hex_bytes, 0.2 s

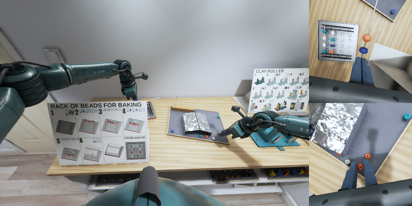R 368 515 346, -27 91 31, 83 6 56, 16. L -96 400 464, 20 98 3, 13 0 -99, 1. Base. Camera 571, 0 65 76, 100 0 0

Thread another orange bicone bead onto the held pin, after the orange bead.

999707794934846940E12800800800800800800FFF800800800
